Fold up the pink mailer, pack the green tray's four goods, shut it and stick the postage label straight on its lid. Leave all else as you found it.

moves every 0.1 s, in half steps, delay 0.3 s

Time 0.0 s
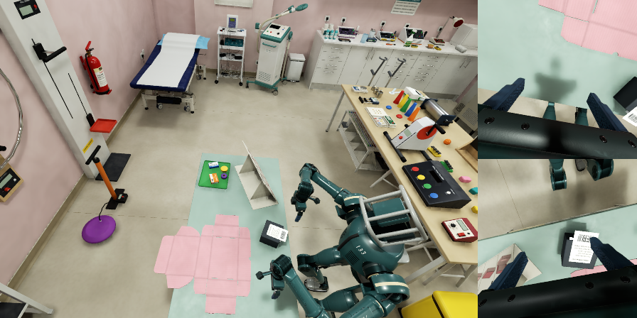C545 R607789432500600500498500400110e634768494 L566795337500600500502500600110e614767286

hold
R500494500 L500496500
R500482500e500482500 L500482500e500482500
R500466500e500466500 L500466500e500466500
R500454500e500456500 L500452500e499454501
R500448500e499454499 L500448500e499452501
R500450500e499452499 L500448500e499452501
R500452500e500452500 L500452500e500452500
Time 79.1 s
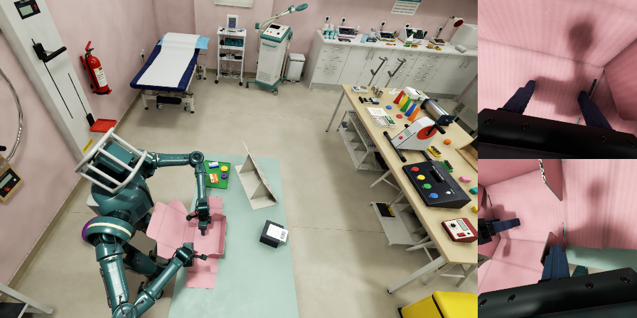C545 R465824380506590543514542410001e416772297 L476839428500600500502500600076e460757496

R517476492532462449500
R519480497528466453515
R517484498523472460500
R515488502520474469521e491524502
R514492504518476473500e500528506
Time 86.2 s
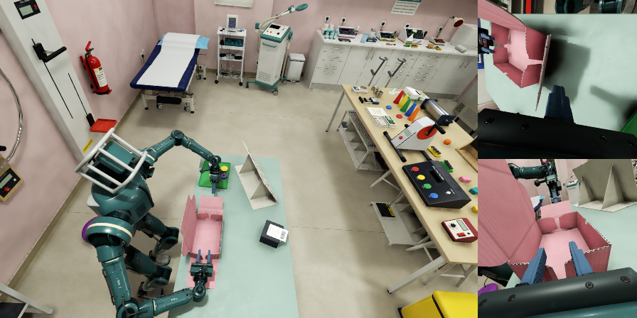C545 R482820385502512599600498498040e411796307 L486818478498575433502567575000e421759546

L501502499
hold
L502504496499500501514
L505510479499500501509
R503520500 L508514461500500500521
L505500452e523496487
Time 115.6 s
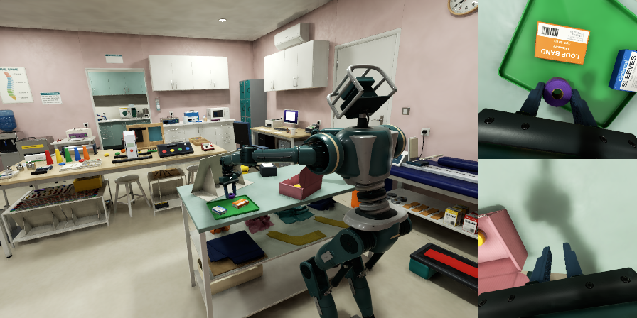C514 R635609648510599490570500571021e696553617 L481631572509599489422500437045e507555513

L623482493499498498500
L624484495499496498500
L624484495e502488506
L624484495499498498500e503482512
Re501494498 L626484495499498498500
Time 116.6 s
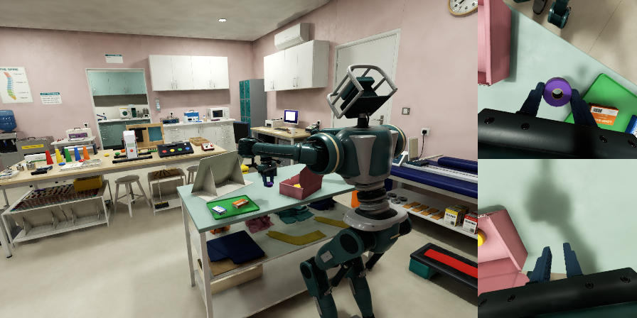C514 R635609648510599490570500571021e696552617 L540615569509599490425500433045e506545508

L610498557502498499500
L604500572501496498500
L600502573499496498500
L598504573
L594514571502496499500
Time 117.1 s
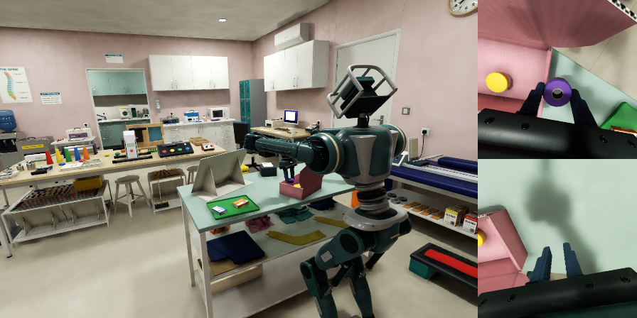C514 R635609648510599490570500571021e696552617 L571613577509599490427499432045e515543531

L573542556
L546570537
L522582517
L506578507e513536509
L496566501e507528504
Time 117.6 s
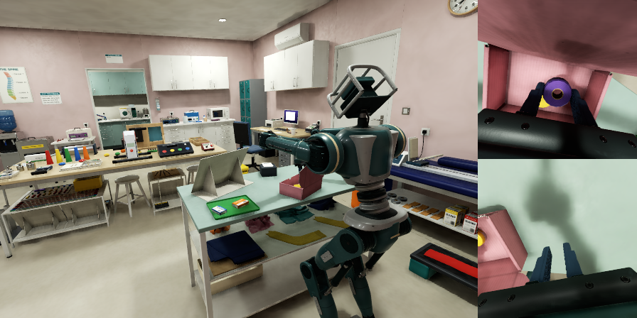C514 R635609648510599490570500571021e696552617 L596617594510599489429499430045e534547553

L496554501
L500538500
L500526500500500500514
L498510501500500500513
hold
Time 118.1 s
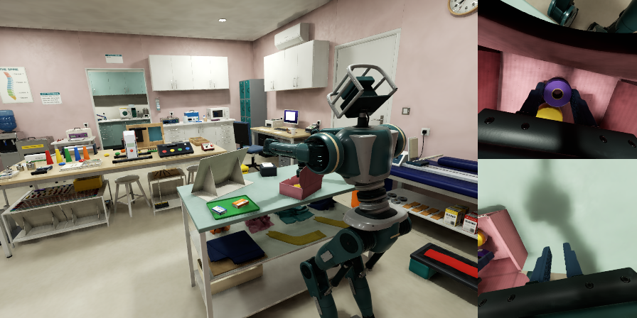C514 R635609648510599490570500571021e696551617 L599636597510599490429500429045e539557557

hold
hold
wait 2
L500498500
hold
hold
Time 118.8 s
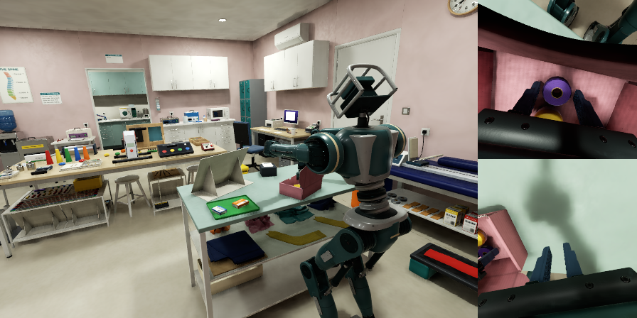C514 R635609648510599490570500571021e696552617 L599639597510599490429500429058e540559557

hold
L500472500
L499440498500500500505
L497410497
L487400491500498500500
L462416476501484502500
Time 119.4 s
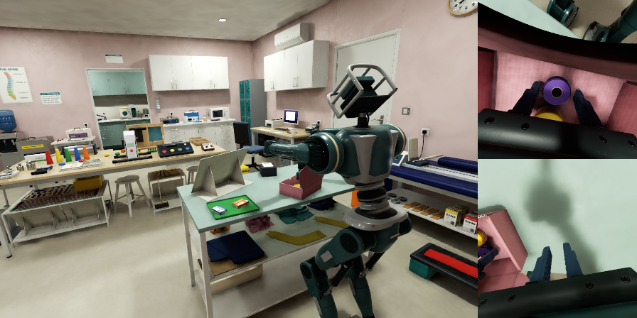C514 R635609648510599490570500571021e696552617 L599637597510599490429500429058e539557557

L437440456499468504500
L416466439499456504500
L405484430499452504503
L397494426499452504500e424482397
L398494428499452504504
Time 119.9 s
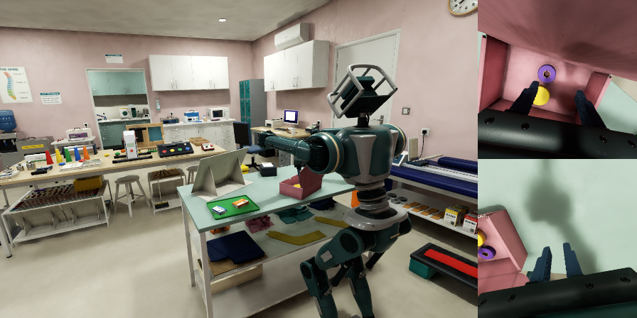C514 R635609648510599490570500571021e696552617 L591615591509599492438500422063e530545549

L393496433497452505500
L388500443497452505500
L382508459498450507500
L379512471498450507504
L377514480500452506500e485510419
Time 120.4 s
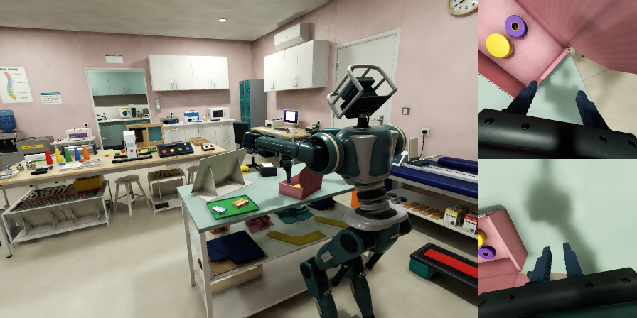C514 R635609648510599490570500571021e696552617 L565612573509600496478498403068e510541521

L375516480499454504500e492506429
L374516483500452506500
L380514483500454506503
L387514483500456506500
L396514485499460504500
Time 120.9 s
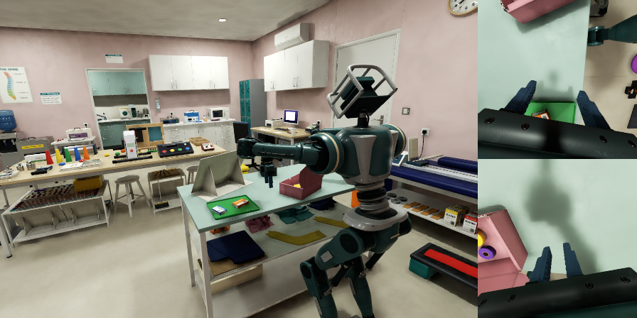C514 R635609648510599490570500571021e696552617 L532615565506600499523498403072e504544497

L411510488499466504500
L424508489499470504500
L439508491499476504500
L452506493501482502504
L474502497501490502500
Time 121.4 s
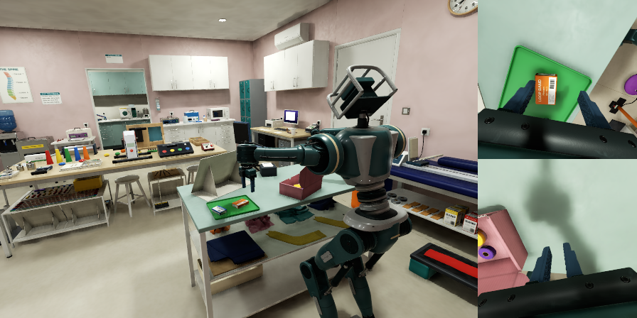C514 R635609648510599490570500571021e696552617 L504618560502600500558499419075e504547487

L491500498
hold
L500500500500500500504
L500500500500500500504
hold
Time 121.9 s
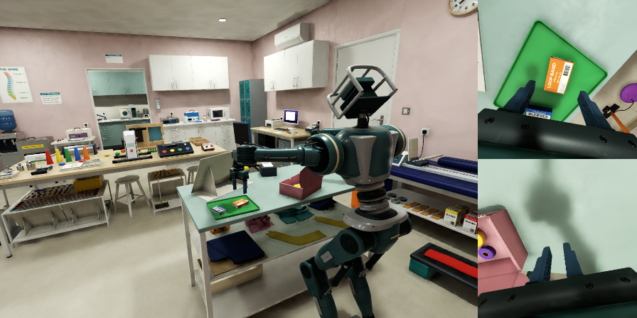C514 R635609648510599490570500571021e696552617 L493620559500600500569500428075e504548487

hold
L502524499e499500504
L502546499e499504511
L502560499500502500503e499506517
L502562499e498516515
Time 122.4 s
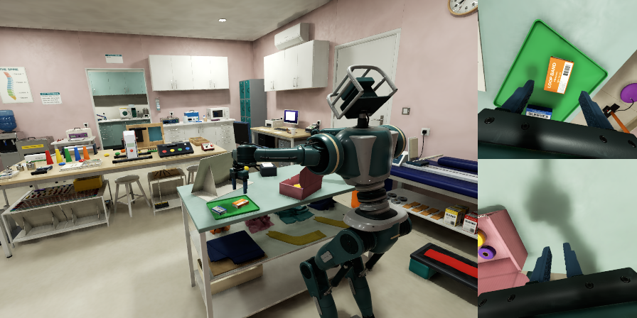C514 R635609648510599490570500571021e696552617 L493620559500600500569500428079e504548486

L500556500500500500496e500514513
L500548500
L500534500
L502522499500500500484
L500510500
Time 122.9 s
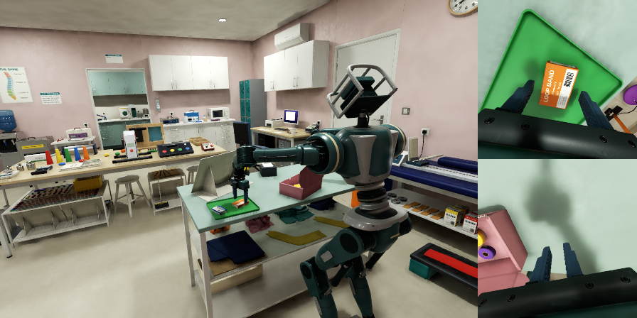C514 R635609648510599490570500571021e696552617 L494635559500600500569500427078e503551490

L500504500500500500480
L500502500
L500502500
L500502500500500500492
L500500500
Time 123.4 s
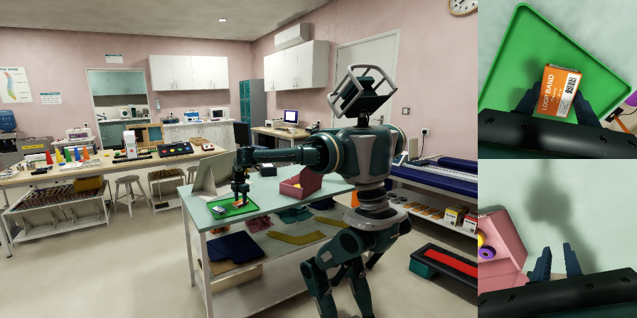C514 R635609648510599490570500571021e696552617 L494639559500600500569500427054e503552492

hold
L500500500500500500504
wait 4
L500478500
L502454499
L513434502502504499500
L531428506500510500500
L557440510500524500500
L581460514500540500500
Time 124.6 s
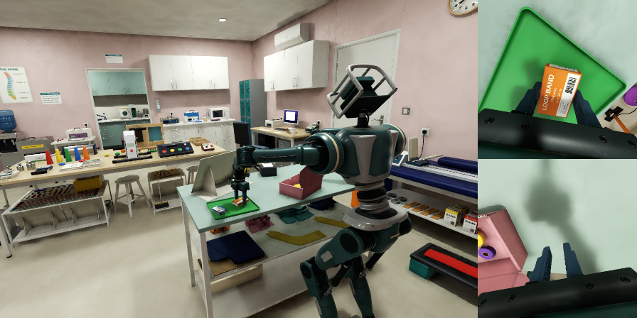C514 R635609648510599490570500571021e696552617 L494635559500600500569500427053e503551490

L598472515500550500500e501484516
L607480517500550500500
L609482516499548498500
L611482518499550498500
L609482518499552498500
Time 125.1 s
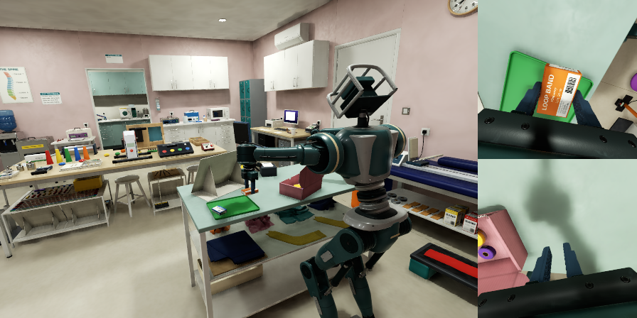C514 R635609648510599490570500571021e696552617 L511621561500600500546501411053e504547489

L611482518500550500500e509480566
L609484518500548500500e512478571
L609484522499550498500e520480582
L603488532499550498500e529482592
L596490545499550498500
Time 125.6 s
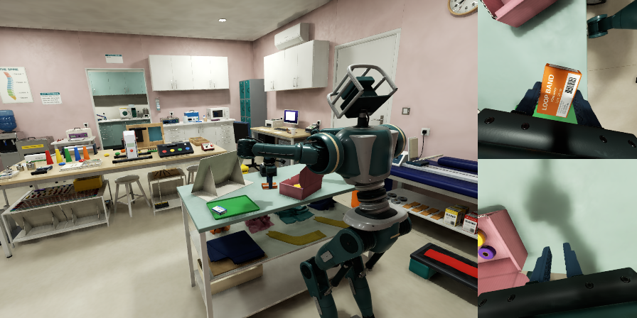C514 R635609648510599490570500571021e696552617 L540616566500600500502500400053e505544502

L592494559500550500500
L584500567502550499500
L578510569501550498500
L568520563501546498500
L549546548502532499500
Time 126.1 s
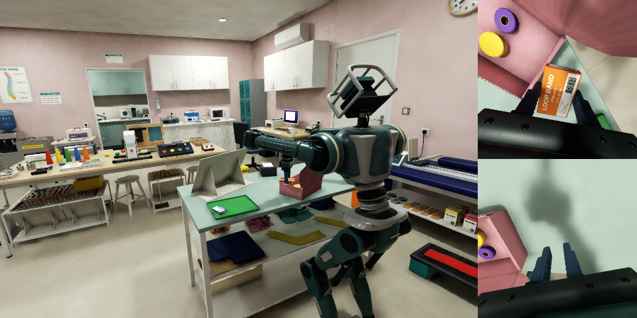C514 R635609648510599490570500571021e696552617 L567613576499600499457499410053e513539527

L532570530502516499500
L515580514
L504576505e513536515
L498562501
L498548499
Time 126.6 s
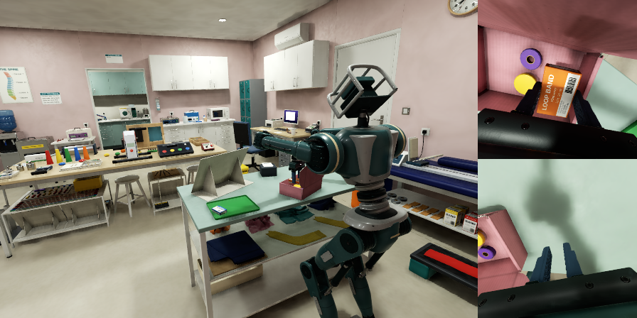C514 R635609648510599490570500571021e696552617 L583622590500600500429500429053e526546546

L498536499
L500524500500500500514
L500512500500500500513
hold
hold
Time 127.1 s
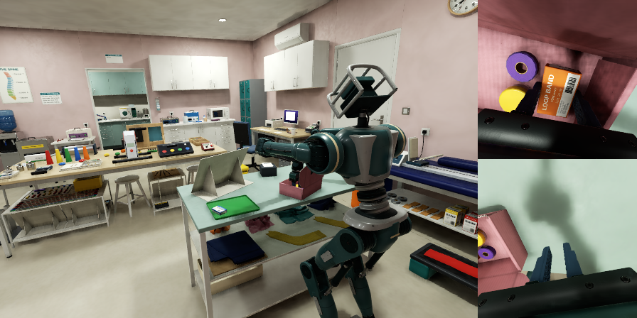C514 R635609648510599490570500571021e696552617 L583638591500600500429500430053e528554548

hold
hold
L500498500
hold
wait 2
L500470500
